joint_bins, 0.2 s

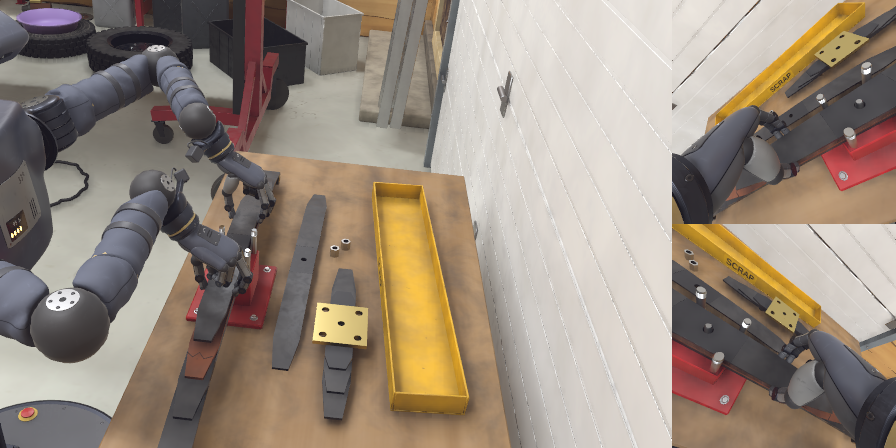R joints 92 25 -85 118 -124 93 -90, 490 -15 121, 2 3 -100, 100 2 2, 44, tips 15 16 124, 24 75 125, 6 75 125, -9 40 59, -21 39 53. L joints 107 67 -102 129 63 -71 70, 485 236 119, 2 -4 -100, -100 -2 -2, 44, tips 15 -16 124, 23 -75 125, 7 -75 126, -10 -41 58, -21 -40 53. Torso joints 596. Base. Camera 731 -985 892, -4 85 -53, 99 10 8

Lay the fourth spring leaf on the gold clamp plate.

130 128 130 127 131 129 127 78 128 129 128 128 128 128 128 128 128 127 129 127 128 129 127 130 127 130 127 131 126 127 78 128 128 128 128 128 128 128 128 128 128 127 127 128 128 128 128 128 128 128
